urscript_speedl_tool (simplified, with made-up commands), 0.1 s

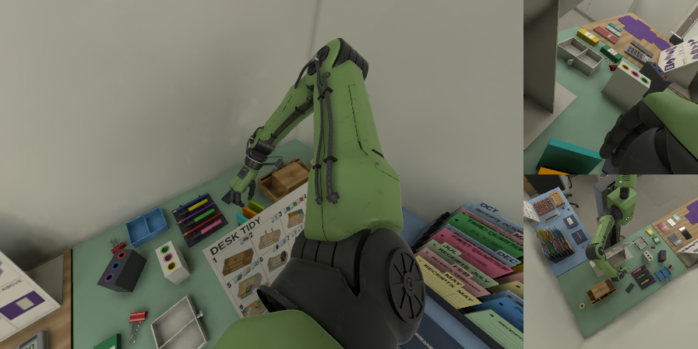R -61 531 382, 2 100 -6, -75 -2 -66, 22, tips 15 28 124, 24 66 125, 6 65 125, -10 40 65. Base. Head -49 46. Camera 662, 0 72 70, 100 0 0

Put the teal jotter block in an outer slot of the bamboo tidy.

speedl(in_tool([0.079, 0.090, 0.040, 0.08, -0.15, -0.72]), a=5)
rq_move(196)
set_thumb([0.000, -0.034, 0.007])
set_index([0.000, 0.026, 0.007])
set_middle([0.000, 0.017, 0.006])
set_ring([0.000, 0.010, 0.008])
set_base([0.000, 0.000, 0.00])
set_head([0.00, 0.00])
